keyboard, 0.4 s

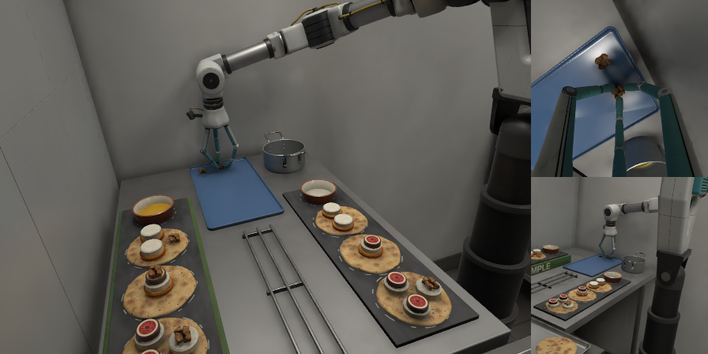R -182 476 1051, -3 99 10, 70 -5 71, 21, tips 0 -17 199, 14 8 199, -16 9 199. Base. Camera 499, -3 45 89, 100 7 0

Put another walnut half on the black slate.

> d54 r14 s69 k1 x15
